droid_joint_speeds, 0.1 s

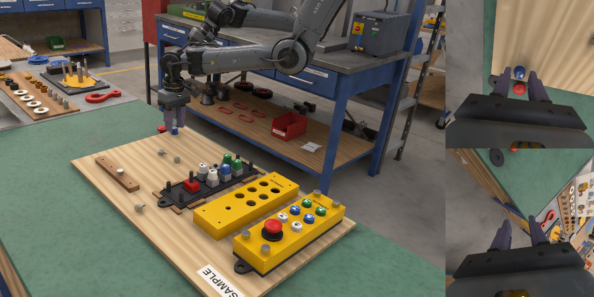R joints 1 15 -21 109 -27 -69 121, 489 -117 184, 52 15 -84, 77 35 53, 38. L joints 14 -7 -18 69 16 -83 -36, 487 102 44, 0 0 -100, 62 78 0, 37. Torso joints 651. Base. Camera 239 1216 565, 7 -88 -47, -99 -10 5

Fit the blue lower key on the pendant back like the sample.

[0.00, 0.00, 0.00, 0.00, 0.00, 0.00, 0.00, 0.60, 0.02, -0.02, 0.04, -0.15, -0.03, 0.12, 0.01, 0.99, 0.000, 0.000, 0.000, 0.00]
